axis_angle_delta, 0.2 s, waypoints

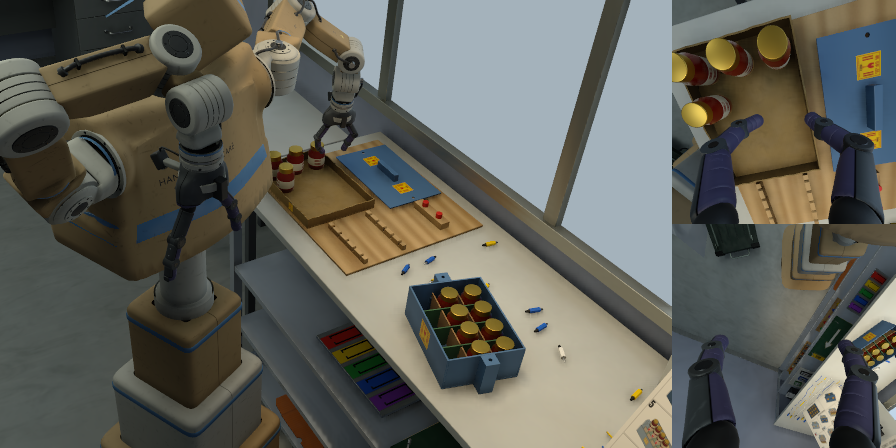R 265 -221 510, 0 0 -100, 0 100 0, 126, tips 0 -74 146, 0 74 147. L -67 693 128, -16 10 -98, 59 80 -1, 48, tips 0 33 146, 0 -32 146. Base. Camera 868 -888 1222, -40 70 -59, 84 54 7

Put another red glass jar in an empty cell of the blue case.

right position: 0.0 0.0 0.0
left position: -4.8 2.8 0.0; rotation: 0.44 0.18 -0.88 2.3; gripper: 4.8; thumb: 0.0 0.0 0.0; index: 0.0 0.0 0.0
base: 0.0 0.0 0.0
